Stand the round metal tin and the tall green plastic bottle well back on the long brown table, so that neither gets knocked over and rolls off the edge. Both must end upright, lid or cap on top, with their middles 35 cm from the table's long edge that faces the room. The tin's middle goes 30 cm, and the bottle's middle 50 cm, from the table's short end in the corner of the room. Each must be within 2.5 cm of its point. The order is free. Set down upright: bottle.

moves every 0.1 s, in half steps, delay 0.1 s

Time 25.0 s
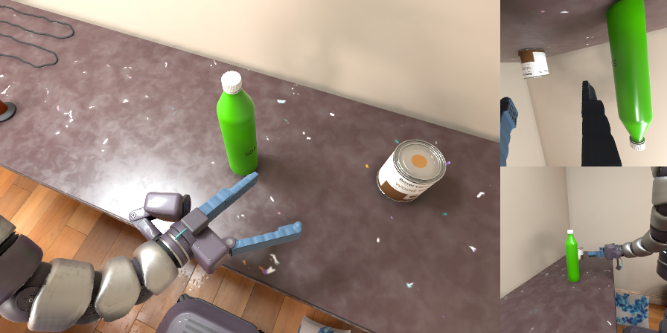C564 R490638314567524570428500569116e398579271

R394482526
R401482544
R416482563498500500500
R431482576498498502500
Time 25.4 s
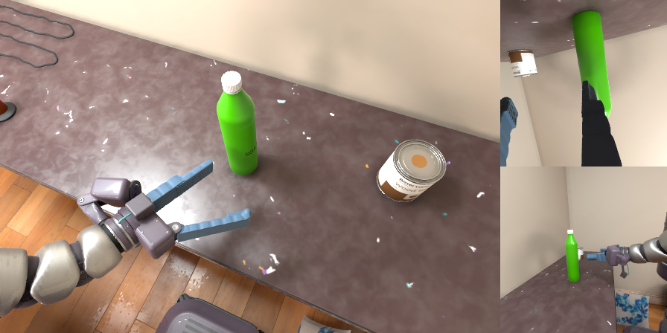C564 R469635323568524569429501570116e381569271

R451484579498496504500
R468484568
R481490547
R490494525500496502500
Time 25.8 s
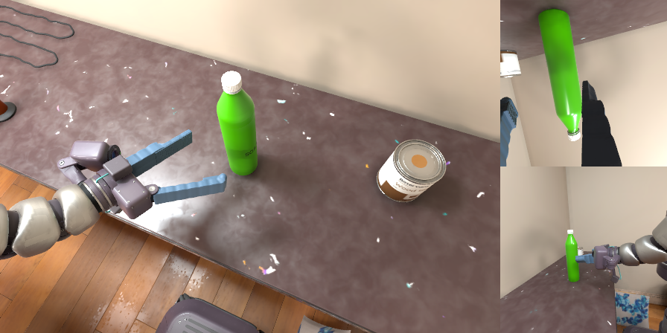C564 R461633338568525569428500570116e382560280

hold
hold
R500496498
hold
